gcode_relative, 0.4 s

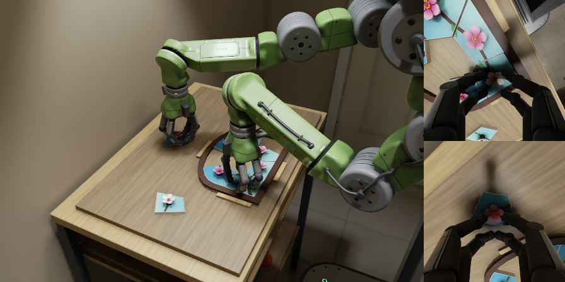R 614 43 878, 0 0 -100, -54 -84 0, 15, tips 18 -15 146, 18 16 146, -18 7 143, -18 -7 143. L 384 142 884, -1 2 -100, -79 61 2, 31, tips 19 25 146, 18 -22 145, -18 -19 145, -18 20 145. Base. Camera 112 830 1566, 36 -71 -60, -90 -44 -2

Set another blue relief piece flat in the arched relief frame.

T1 G91 G1 X0.3 Y0.9 Z24.3 A0.0 B0.0 C0.0 S0.0
T2 G91 G1 X-0.1 Y-0.3 Z20.9 A0.0 B0.0 C0.0 S30.3
T2 M100 (thumb) 0.0 -6.3 -1.9
T2 M100 (index) 0.0 9.8 -2.2
T2 M100 (middle) 0.0 6.3 -1.8
T2 M100 (ring) 0.0 -6.4 -1.7
